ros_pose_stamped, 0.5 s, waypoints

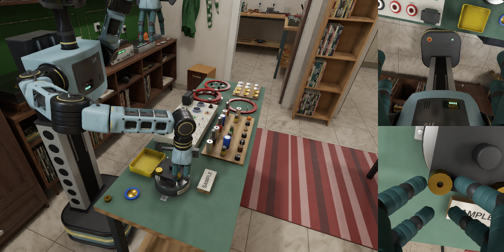R 590 -277 106, 0 0 -100, -7 100 0, 27, tips 19 -22 131, 19 21 131, -19 16 129, -19 -16 129. L 412 0 510, 0 0 -100, 0 -100 0, 112, tips 19 66 131, 19 -66 131, -19 -66 131, -19 66 131. Base. Camera 702 -811 680, -14 82 -56, 98 19 3
right_pose: {position: {x: 0.5898, y: -0.2772, z: 0.1056}, orientation: {x: 0.033, y: -0.999, z: -0.001, w: 0.001}}
right_gripper: {position: 0.0274}
right_thumb: {thumb_x: 0.0192, thumb_y: -0.0222, thumb_z: 0.1305}
right_index: {index_x: 0.0186, index_y: 0.0215, index_z: 0.1307}
right_middle: {middle_x: -0.0186, middle_y: 0.0156, middle_z: 0.1286}
right_ring: {ring_x: -0.0186, ring_y: -0.0155, ring_z: 0.1288}
left_pose: {position: {x: 0.4122, y: -0.0003, z: 0.5098}, orientation: {x: -1.000, y: 0.000, z: 0.000, w: 0.001}}
left_gripper: {position: 0.1117}
left_thumb: {thumb_x: 0.0186, thumb_y: 0.0661, thumb_z: 0.1310}
left_index: {index_x: 0.0186, index_y: -0.0661, index_z: 0.1310}
left_middle: {middle_x: -0.0186, middle_y: -0.0661, middle_z: 0.1310}
left_ring: {ring_x: -0.0186, ring_y: 0.0661, ring_z: 0.1310}
base: {forward: 0.0000, left: 0.0000, turn_left: 0.000}

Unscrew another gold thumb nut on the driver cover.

right_pose: {position: {x: 0.5846, y: -0.2917, z: 0.1057}, orientation: {x: -0.364, y: -0.931, z: -0.002, w: 0.001}}
right_gripper: {position: 0.0040}
right_thumb: {thumb_x: 0.0182, thumb_y: -0.0042, thumb_z: 0.1249}
right_index: {index_x: 0.0186, index_y: -0.0041, index_z: 0.1205}
right_middle: {middle_x: -0.0186, middle_y: -0.0055, middle_z: 0.1202}
right_ring: {ring_x: -0.0186, ring_y: 0.0054, ring_z: 0.1202}
left_pose: {position: {x: 0.4118, y: -0.0002, z: 0.5101}, orientation: {x: -1.000, y: 0.000, z: 0.000, w: 0.001}}
base: {forward: -0.0001, left: 0.0000, turn_left: 0.000}
